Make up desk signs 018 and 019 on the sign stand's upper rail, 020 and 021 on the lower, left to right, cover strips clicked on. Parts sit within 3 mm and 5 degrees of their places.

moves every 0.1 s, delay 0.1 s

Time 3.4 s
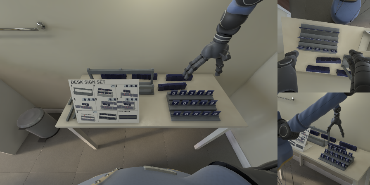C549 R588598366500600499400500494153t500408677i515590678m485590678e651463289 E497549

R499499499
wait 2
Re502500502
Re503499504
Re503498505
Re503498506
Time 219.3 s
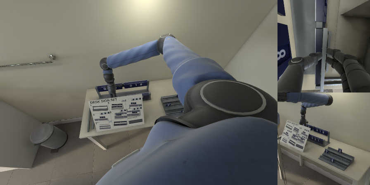C552 R444711395501600494516494401006t500486675i515514678m485514678e543586406 E459552

R500502499e498500500
R499503499
R500502499
R500502498
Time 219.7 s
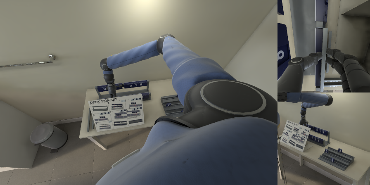C552 R444713396501600494516494401006t500486675i515514678m485514678e542586406 E459552

R500501498
hold
hold
Rt500516493i500485494m500486494
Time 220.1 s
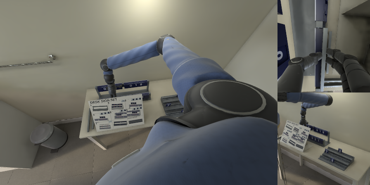C552 R444714396501600494516494401006t500486675i515514678m485514678e542587406 E459552

Rt500501500i500499500m500499500
Rt500498500i500501500m500501500
Rt500497500i500503500m500502500
Rt500497500i500503500m500503500
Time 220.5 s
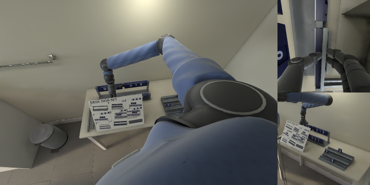C552 R444713396501600494516494401010t500484676i515516679m485516678e542587406 E459552

hold
Rm500502500
Rt500497500
R500495498
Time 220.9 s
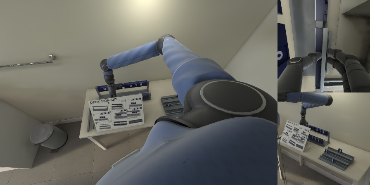C552 R444714396501600494516494401014t500483675i515518679m485519678e542587406 E459552

R500487499t500497501
R497483500t500499501i500498499m500498499
R491486501501499500500t500505499i500494498m500494498
R484492503503499500500t500500501i500498499m500498499
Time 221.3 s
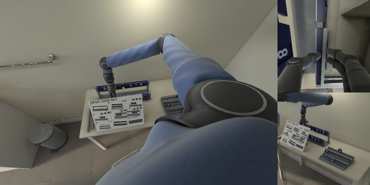C552 R443709396501600494516494401016t500480676i515518678m485518678e543585406 E459552

R478497505504499501500t500506498i500495498m500495499
R479501504504499501500t500498502i500503501m500503502
R488505502t500498501m500503501
R495507500
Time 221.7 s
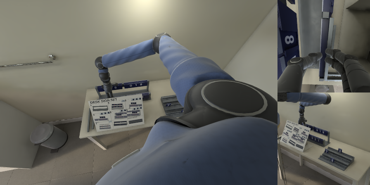C552 R435709398500600499517499402010t500483676i515515677m485516678e536585406 E459552

R499509499501500500500
R500512499i500503501
R500515499m500503502
R499516500i500505503
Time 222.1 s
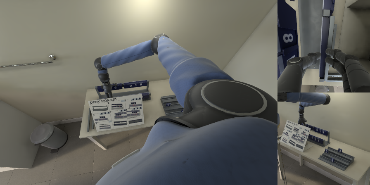C552 R434710399501600499518499402013t500480677i515515676m485516676e533586407 E459552

Rm500504504
Ri500506505m500505505
Ri500507505m500506505
Ri500508506m500506506
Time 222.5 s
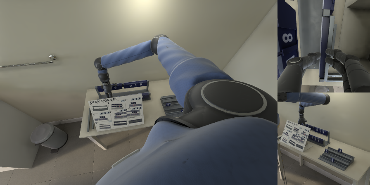C552 R434711400501600498518498402013t500480677i515515675m485516675e532587407 E459552

R500510500i500508506m500506506
R500501499i500509506m500507506e504498501
R498493497t500496500i500514505m500512505e503493502
R494485494502502501500i500515504m500513503
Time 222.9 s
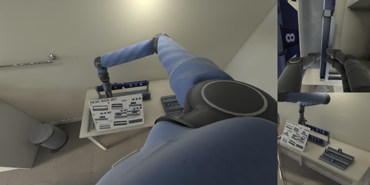C552 R434709399501600498518498402016t500480677i515518679m485519679e533585406 E459552

R487478489502505501500e491487502
R479477485501509500500i500498498m500499498e478481502
R471481482500515500500i500493497m500495497e468489499
R465486479500521500500i500493496m500494497e462491497
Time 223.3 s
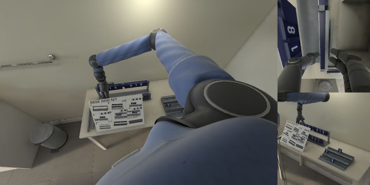C552 R427702395500600500508500400029t500476677i515528681m485527681e529579407 E459552

R461489477500526500500i500496498e459489496
R458490476499530500500e455494493
R459493474499533499500e454494491
R461495472500533500500e456499489
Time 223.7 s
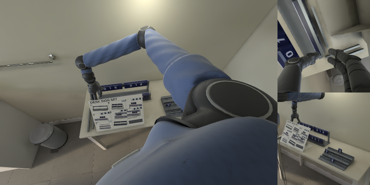C552 R411698385500600499468499405024t500476677i515523678m485523678e512575405 E459552

R463500471500533500500e459499488
R466506469500533500500e459503486
R468513469500533500500e464511485
R472522468500533500500
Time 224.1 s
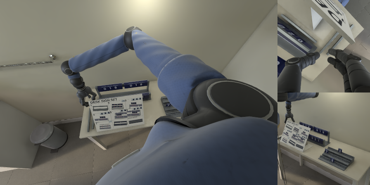C552 R395699373500600500426500432024t500476677i515523678m485523678e494574400 E459552

R477528470500530500500
R483531471500524501500
R490534473500519501500
R495536474500514501500
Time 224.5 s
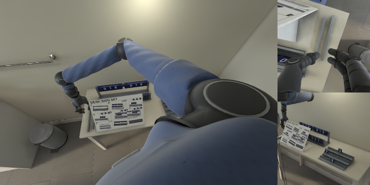C552 R387712361501600499406501467024t500476677i515523678m485523678e483586392 E459552

R496532477500509501500
R498524483501505501500e493517490
R499514489501503501500
hold
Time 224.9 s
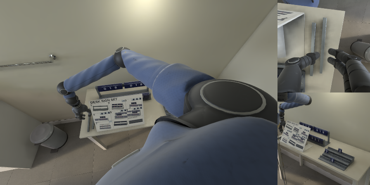C552 R385725353500600500402500479024t500476677i515523678m485523678e479597387 E459552

R501501498500500500500
hold
hold
R500507499
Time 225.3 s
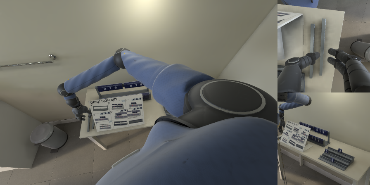C552 R385726352500600500402500480024t500476677i515523678m485523678e478598386 E459552

R500515499
R498517498
R494512498
R490507497
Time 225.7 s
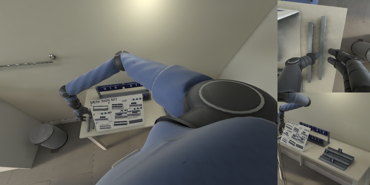C552 R385731352500600500402500480024t500476677i515523678m485523678e478601385 E459552

R486501495500499500500
R485499495
R487500494
R496500488500500501500
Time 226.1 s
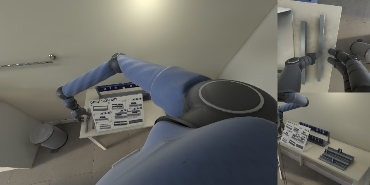C552 R379733351501600500402500479024t500476676i515523678m485523678e473602381 E459552

R505500482500500502500
R510501481t500499500e507504503
R509500483500500502500e505501503
R505499488e503502501
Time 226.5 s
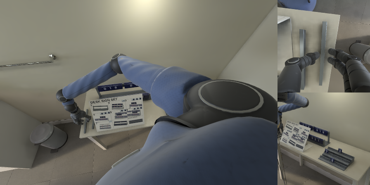C552 R381733345499600500402498479025t500476677i515523678m485523678e473603381 E459552

R501499495
hold
hold
R502503496t500504500i500495500m500495500
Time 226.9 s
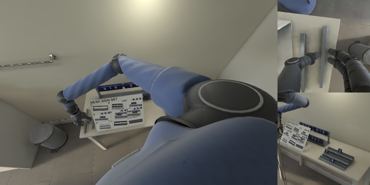C552 R382733343498600499402498479025t500475677i515523678m485523678e474604382 E459552

R503507494t500505500m500494500
Ri500495500
R501501498t500505500i500494500m500494500
Rt500505500i500495500m500494500
